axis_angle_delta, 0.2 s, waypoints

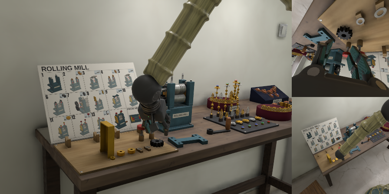R 717 -215 70, 8 -70 -71, 99 11 0, 53. Base. Camera 369 740 400, 37 -90 -22, -92 -39 4

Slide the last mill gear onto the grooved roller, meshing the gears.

position: -0.1 -0.2 -1.4
base: 0.0 0.0 0.0
